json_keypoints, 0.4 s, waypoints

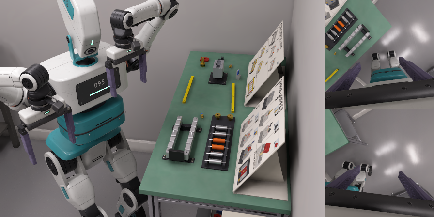R 381 -336 1145, 0 0 -100, 0 -100 0, 128. L 303 32 1179, 0 0 -100, 0 -100 0, 128. Base. Camera 1357 -710 1956, -63 53 -57, 67 74 -5
{"right": {"points": [380.8, -335.9, 1265.5, 380.8, -261.8, 1145.5, 380.9, -409.8, 1145.4]}, "left": {"points": [302.8, 31.7, 1299.5, 302.9, -42.2, 1179.5, 303.0, 105.8, 1179.5]}, "base": [0.0, 0.0, 0.000]}

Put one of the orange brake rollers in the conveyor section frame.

{"right": {"points": [381.2, -336.4, 1265.1, 381.2, -262.4, 1145.2, 381.2, -410.4, 1145.1]}, "left": {"points": [314.5, 48.3, 1286.1, 316.9, -18.7, 1166.1, 312.3, 115.2, 1166.1]}, "base": [-0.5, 0.0, 0.000]}
